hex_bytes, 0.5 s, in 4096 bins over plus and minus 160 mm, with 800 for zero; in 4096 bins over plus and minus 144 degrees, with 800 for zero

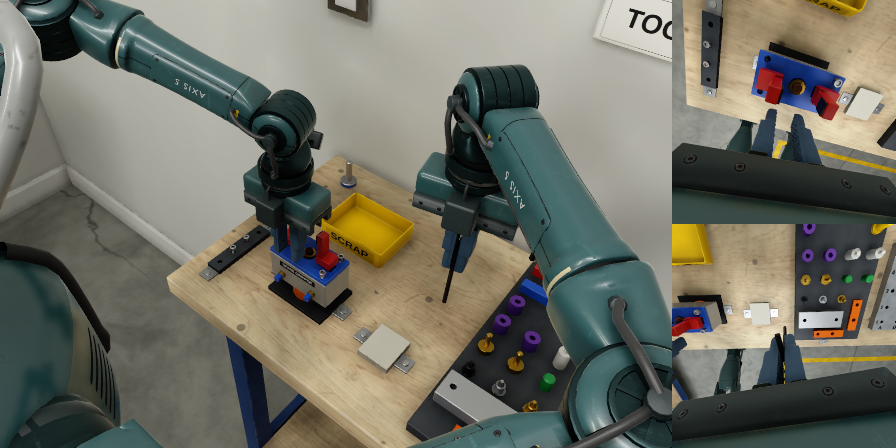R 148 484 448, -1 100 -2, 88 0 -47, 4. L -56 581 554, -1 100 0, 81 1 -58, 20. Base. Camera 707, 1 69 72, 100 -2 0

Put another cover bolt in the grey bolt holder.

800800800800800800FF0860A499278038027F6D22800800800
